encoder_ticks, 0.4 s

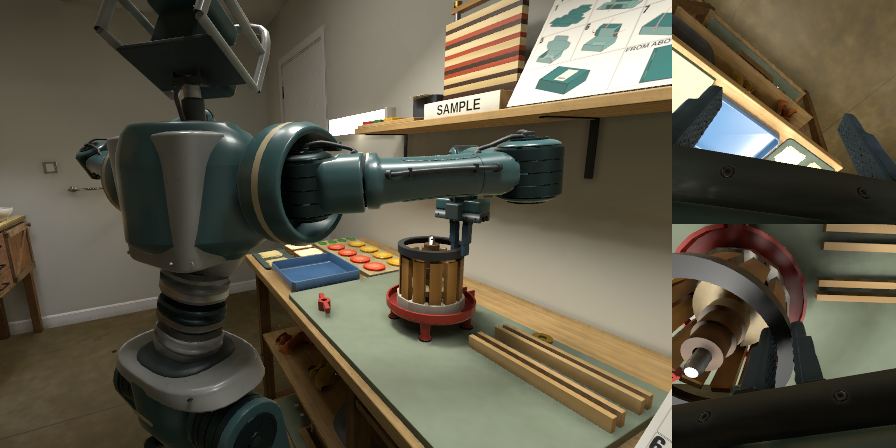R joints 96 62 -94 97 -87 91 49, 469 -336 230, 0 0 -100, -24 -97 0, 16. L joints 148 84 -120 125 -68 110 -137, 302 359 353, 0 0 -100, 0 100 0, 110. Torso joints 489. Base. Camera -351 -561 461, 80 56 -20, 57 -82 -2
3140,2754,983,3155,1060,3086,2605,16,3737,3003,687,3465,1270,3299,489,110,489,0,0,2048

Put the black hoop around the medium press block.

3129,2761,984,3158,1059,3067,2601,0,3737,3004,688,3465,1270,3300,489,110,489,0,0,2048
